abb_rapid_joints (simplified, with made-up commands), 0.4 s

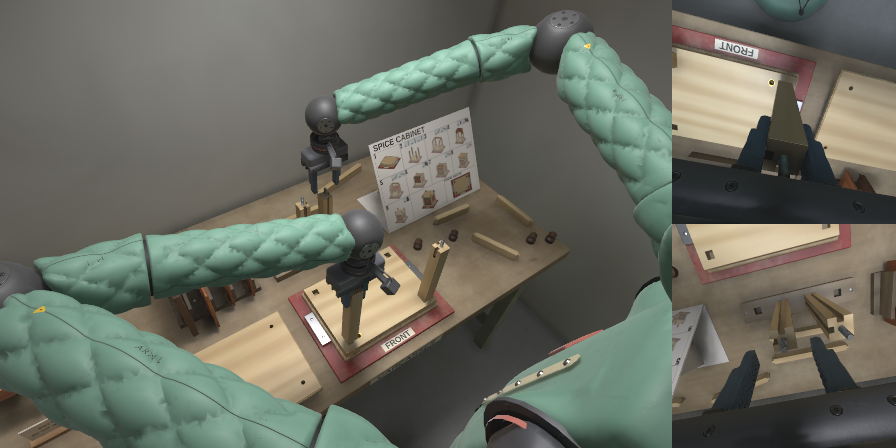R joints 103 26 -114 95 100 -70 64, 812 -40 288, 0 0 -100, -1 100 0, 56. L joints 96 40 -109 137 81 -76 98, 496 77 260, 1 0 -100, -1 100 0, 30. Torso joints 737. Base. Camera 128 357 998, 57 -36 -74, -53 -85 1
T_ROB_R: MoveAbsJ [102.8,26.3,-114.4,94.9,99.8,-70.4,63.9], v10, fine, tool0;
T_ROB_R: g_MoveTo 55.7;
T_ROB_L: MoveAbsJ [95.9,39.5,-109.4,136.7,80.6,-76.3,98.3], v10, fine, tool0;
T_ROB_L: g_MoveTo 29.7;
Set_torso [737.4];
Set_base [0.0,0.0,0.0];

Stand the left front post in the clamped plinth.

T_ROB_L: MoveAbsJ [95.1,39.4,-109.8,136.4,79.5,-76.0,98.4], v30, fine, tool0;
T_ROB_L: g_MoveTo 0.5;
